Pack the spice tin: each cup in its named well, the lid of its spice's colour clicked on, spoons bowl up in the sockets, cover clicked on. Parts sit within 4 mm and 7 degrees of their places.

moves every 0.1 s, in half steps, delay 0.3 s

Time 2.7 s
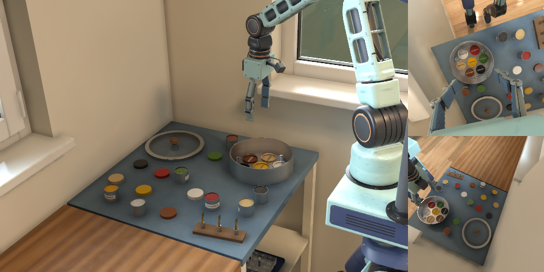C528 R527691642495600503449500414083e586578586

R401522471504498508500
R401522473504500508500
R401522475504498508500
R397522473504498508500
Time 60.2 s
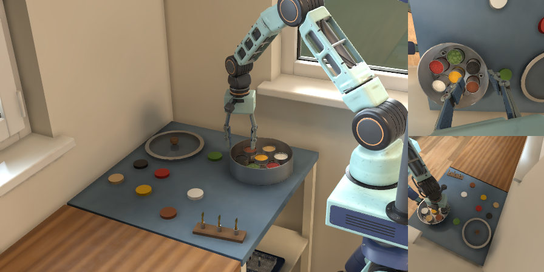C528 R514724649500600503401500514067e554597594

R403502461500470502500
R405502461500470502500
R403500459502468502500
R407502461502470502500
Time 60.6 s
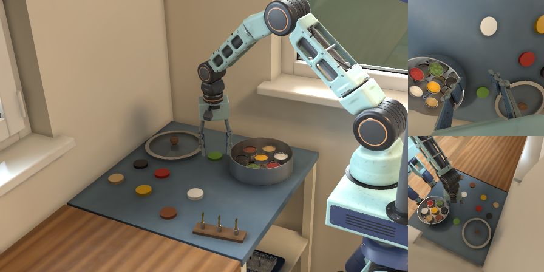C528 R493724640500600504401500490067e545602591

R405502461502470502500
R405502461502470502500
R403502459502470502500
R407504461502470502500
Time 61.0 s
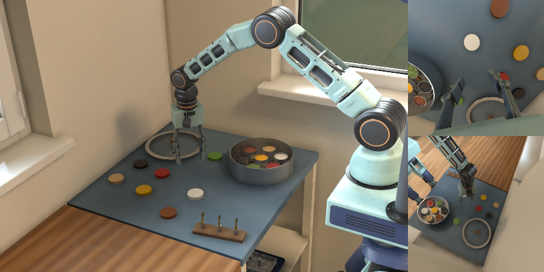C528 R472724631498600504406500467067e537611588

R405508461502468502500
R417518466500472502500
R439530474500478502500
R460532485502484502500
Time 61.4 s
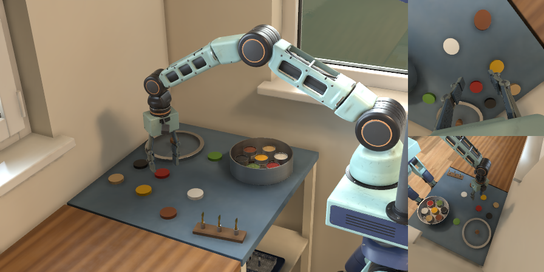C528 R452725622497600505416500446067e527624585

R482526496502492502500
R496516500500496502500
R500508502
hold
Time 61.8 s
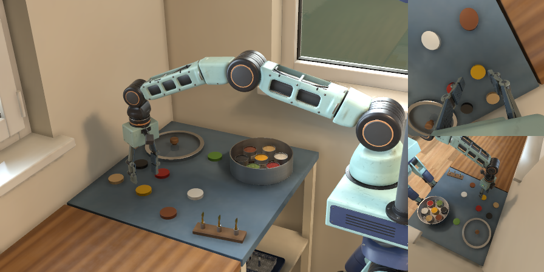C528 R440731616496600505425500434067e522636584

hold
hold
hold
hold
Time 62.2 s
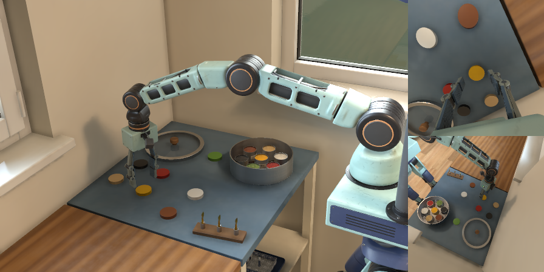C528 R440732617495600505426500433067e522637584

R498522500
R496544500
R496546500
R500532500
R502518500
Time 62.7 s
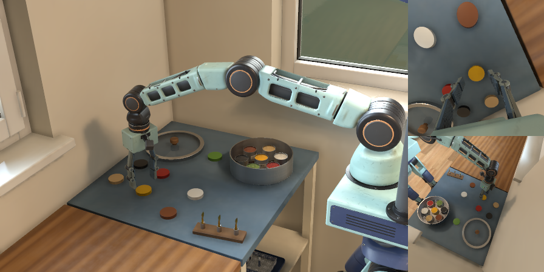C528 R439737617495600505426500433067e521640584

hold
hold
R500500500500500500460
R498500500500500500460
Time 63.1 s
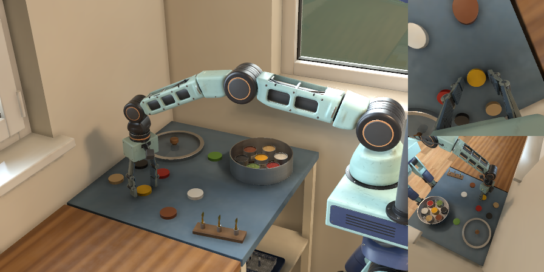C528 R439742617495600505426500433067e520643584

R498500500500500500460
R500500500500500500460
R500500500500500500490
R500500500500500500490
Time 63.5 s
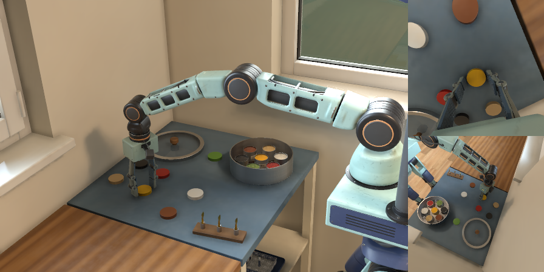C528 R439742617495600505426500433050e520643584

R504496500500500500490
R518474504500502500500
R536450511500504500500
R565448520500504500500
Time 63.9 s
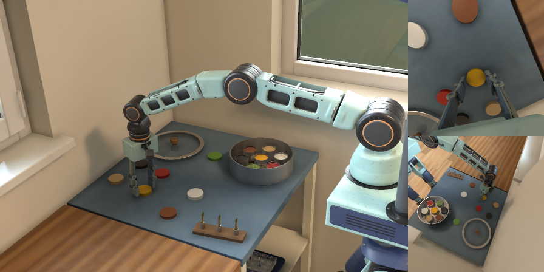C528 R439741617495600505426500433050e521643584

R591460524500504500500e553394521
R601472527498506500500
R605478529498506498500
R605482529500504498500
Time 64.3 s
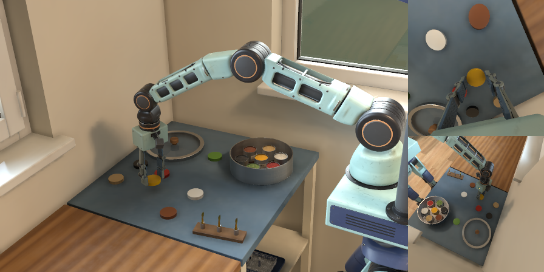C528 R452732621494600506424499435050e529623587

R603482527500504498500
R607482529500506498500
R605482531498506498500
R603482531498506498500
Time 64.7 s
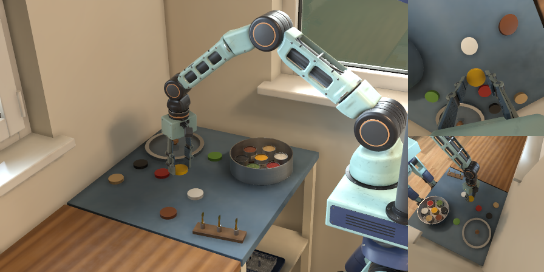C528 R478727628494600506421499439050e542606590

R601482529
R603482529500504498500
R603482529500506498500
R603482529500506498500
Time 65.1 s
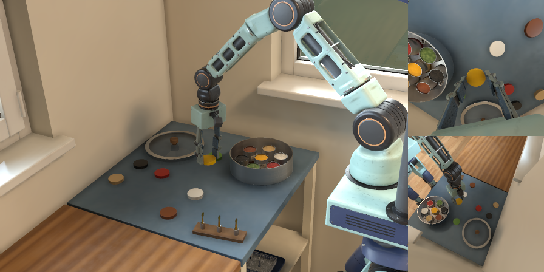C528 R498723634494600506419499442050e555595592

R605482531500506498500
R603490531500506498500
R595502529
R571524520500504498500
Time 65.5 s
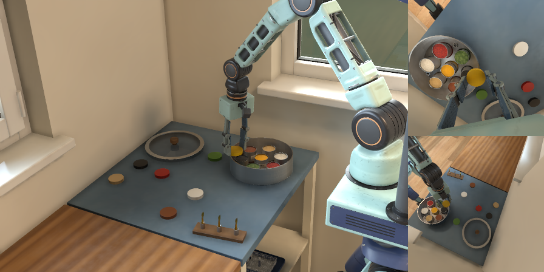C528 R520719641495600506416499445050e567588592

R544540511500504498500
R520540505
R506528502
R500514500
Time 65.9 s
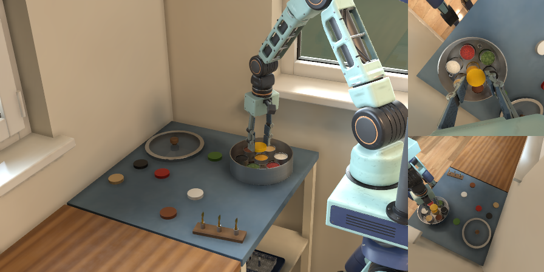C528 R536724646496600506415500448050e573587596

R498504500
hold
hold
hold
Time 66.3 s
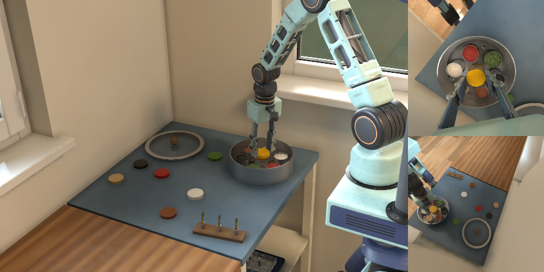C528 R537728646496600507415500448050e572589598

R498508500
R496516502
R496518502
R498514500
R500512500
R500510500500500500510
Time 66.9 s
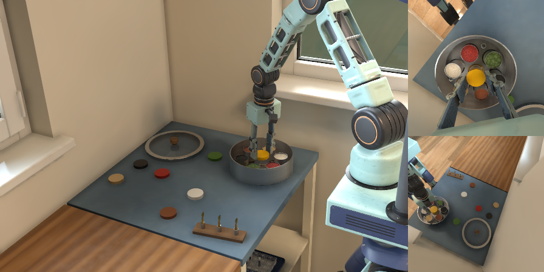C528 R536730646496600506415500448050e571591599

R500504500500500500507
hold
hold
R500498500
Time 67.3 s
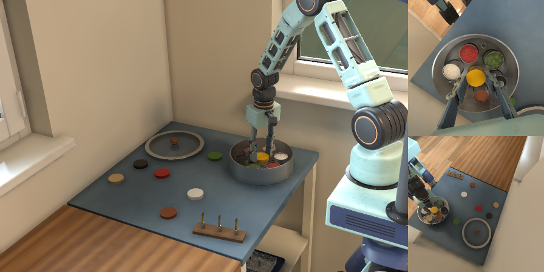C528 R536732646496600507415500448057e570592600

R500486500
R500474500500500500477
R500480500
R500494500
hold
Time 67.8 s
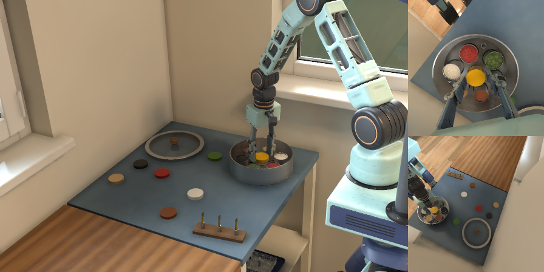C528 R536730646496600507415500448055e571590598

R500502502
R496510510
R490516516
R492512512
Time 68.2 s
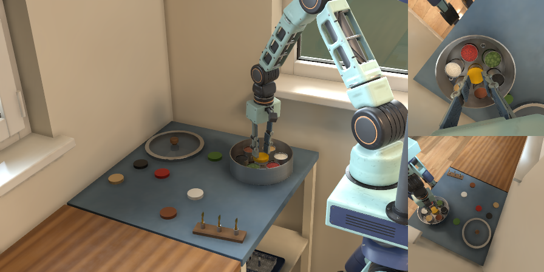C528 R536728646496600507415500448034e571590598

hold
hold
hold
R498514502
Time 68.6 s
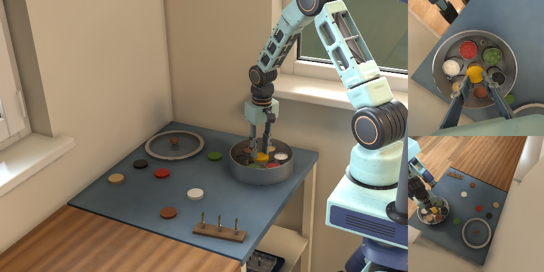C528 R535730648497600506415500448034e570592600

R498520502
R498520504
R498520504
hold
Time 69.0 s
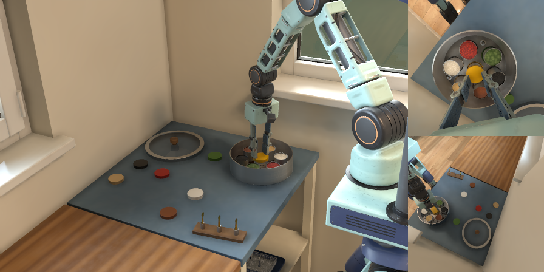C528 R535731648497600506415500448034e570592600

hold
R496498504502500502507
R494478508502502502500
R478466513500512500500
R461468519498520500500
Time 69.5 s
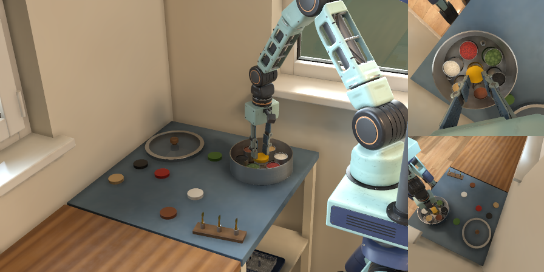C528 R535731648497600506415500448034e570592600

R443480526498528500500
R433488534498534498526
R427492536498534498500
R427496534498534500500
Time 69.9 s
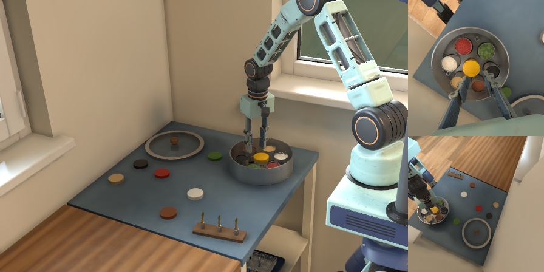C528 R529724652497600505410500457042e567592599

R427496536498534500500
R429500534498534500500
R431512534498534502500
R437524530498532502500
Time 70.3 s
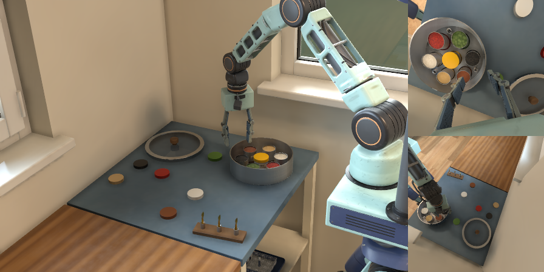C528 R511722660500600503401500486068e556602601

R457534521498528502500
R478540511500522502500
R492534506500514502500
R496524502
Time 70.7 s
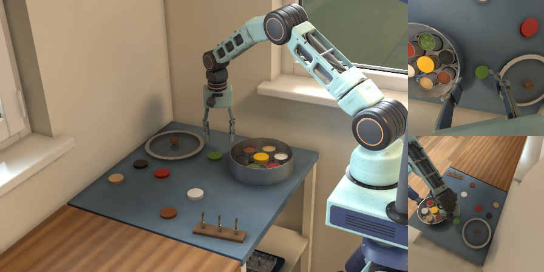C528 R499726666500600501400500507068e547615606

R500512500
hold
hold
hold
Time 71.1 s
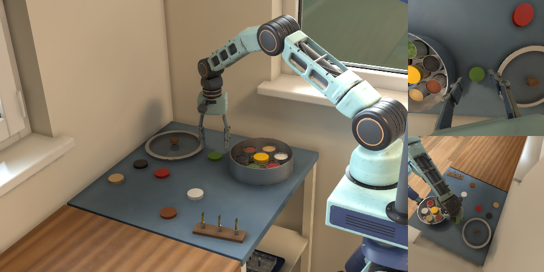C528 R497733666500600500401500516068e545619607

hold
R500524500
R498546500
R498548500
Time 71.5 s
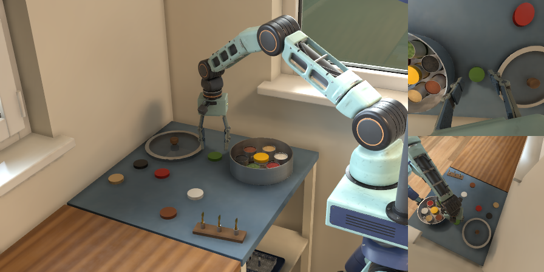C528 R497732666499600500401499516068e545619607

R498532502
R500516500
R500508500
hold
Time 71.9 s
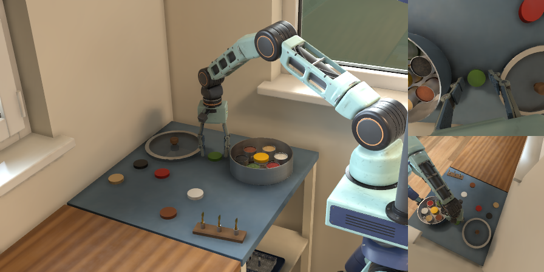C528 R497741667499600500401499516068e544624609

hold
R500500500500500500460
R500500500500500500460
R500500500500500500460
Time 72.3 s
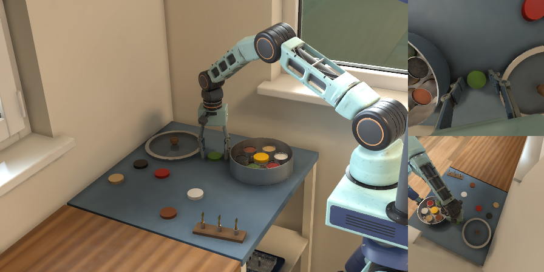C528 R497742667499600500401499516068e544624609

R500500500500500500460
R500500500500500500490
R500500500500500500490
R500494500500502500490
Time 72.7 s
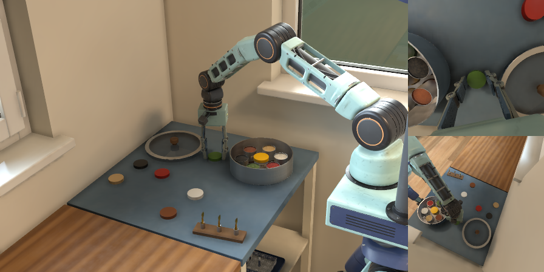C528 R497742667499600500401499516051e544624609

R500464500
R502430498500504500500
R510406488500508500500
R523402473500512500500
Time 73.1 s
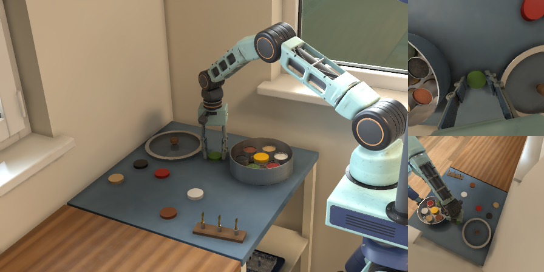C528 R497739667499600500401499517050e544622608

R541426451500514498500
R560456432498514498500e539418453
R570488420498514498500e541428455
R572510418498514498500
